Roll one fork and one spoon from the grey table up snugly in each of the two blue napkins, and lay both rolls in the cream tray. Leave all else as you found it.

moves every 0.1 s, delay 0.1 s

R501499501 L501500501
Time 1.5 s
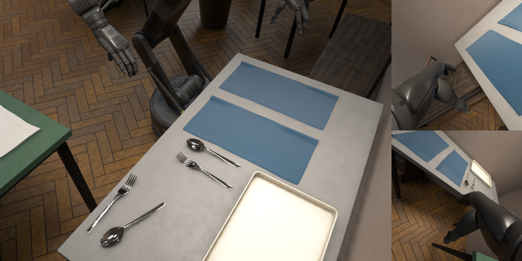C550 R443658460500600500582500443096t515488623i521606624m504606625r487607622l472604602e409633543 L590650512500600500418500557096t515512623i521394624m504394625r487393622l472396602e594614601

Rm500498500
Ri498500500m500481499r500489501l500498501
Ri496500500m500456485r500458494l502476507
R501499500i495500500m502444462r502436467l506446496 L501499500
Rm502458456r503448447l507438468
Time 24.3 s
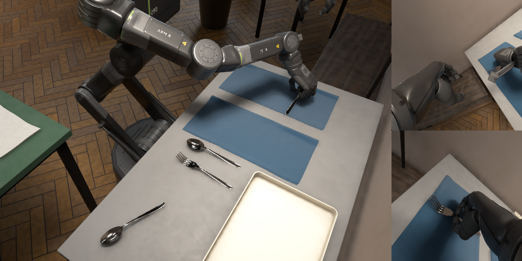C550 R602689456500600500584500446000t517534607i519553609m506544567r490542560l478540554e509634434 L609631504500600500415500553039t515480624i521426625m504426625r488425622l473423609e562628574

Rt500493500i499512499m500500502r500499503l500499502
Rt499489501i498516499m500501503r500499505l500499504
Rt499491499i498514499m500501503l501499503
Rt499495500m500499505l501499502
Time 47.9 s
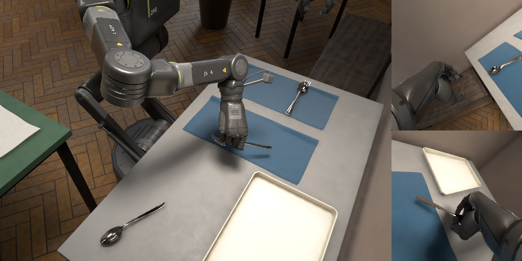C550 R536674388499600500515500401000t518534607i519554608m506544567r490541560l478540554e468601374 L609630504500600500415500553039t515480624i521426625m504425625r488425622l473423609e562628574

R530499511500471499500e506498503
R530499511500471499500e506498503
R530500511500471499500
R531503511500471499500
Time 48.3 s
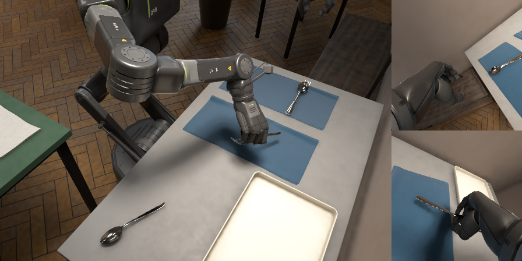C550 R548674392499600499552500415000t518534607i519554608m506544567r490541560l478540554e471599375 L609630504500600500415500553039t515480624i521426625m504426625r488425622l473423609e562628574

R531509511501473499500
R527522509501480499500
R521534507501488499500e518518510
R512535505500495500500
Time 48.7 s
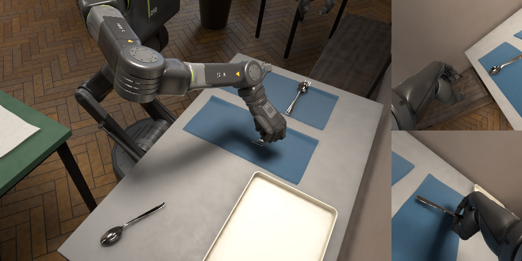C550 R561678396500600499579500439000t518534607i519554608m506544567r490541560l478540554e475602377 L609630504500600500415500553039t515480624i521426625m504425625r488425622l473423609e562629574

R505525502t499503497r500501499
R500515501
R499508500
R499503500
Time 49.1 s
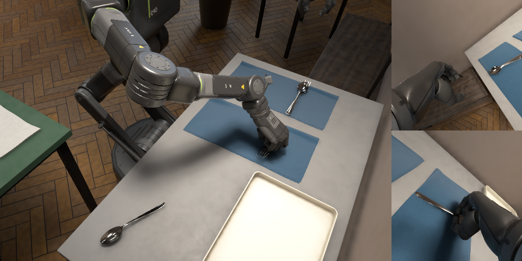C550 R564689397499600499582500443000t518534606i519554608m506544567r490542560l478540554e479608380 L609630504500600500415500553039t515480624i521426625m504426625r488425622l473423609e562629574

R499500500500500499500
hold
R499499500
hold
